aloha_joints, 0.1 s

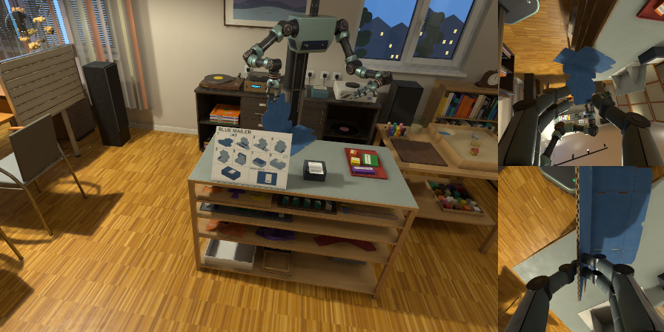R joints 0 55 104 56 -98 -22, 416 -462 1076, 0 0 -100, 84 54 0, 0, tips 0 -7 145, 12 7 146, -12 6 146. L joints 28 13 67 70 -106 163, 524 148 1088, -16 -84 -53, 93 -30 20, 30, tips 0 24 146, 12 -23 147, -12 -23 146. Torso joints 921. Base. Camera 2114 -1296 1754, -78 32 -54, 35 93 3
[0.490, 0.230, 1.176, 1.227, -1.858, 2.849, 0.24, 0.000, 0.024, 0.146, 0.012, -0.023, 0.147, -0.012, -0.023, 0.146, 0.001, 0.954, 1.811, 0.971, -1.709, -0.377, 0.00, 0.000, -0.007, 0.145, 0.012, 0.007, 0.146, -0.012, 0.006, 0.146, 0.921, 0.000, 0.000, 0.000]

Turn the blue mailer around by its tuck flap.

[0.491, 0.230, 1.175, 1.227, -1.858, 2.849, 0.24, 0.000, 0.024, 0.146, 0.012, -0.024, 0.147, -0.012, -0.023, 0.146, 0.069, 0.901, 1.754, 0.918, -1.754, -0.589, 0.00, 0.000, 0.021, 0.127, 0.012, -0.015, 0.134, -0.012, -0.017, 0.134, 0.921, 0.000, 0.000, 0.000]
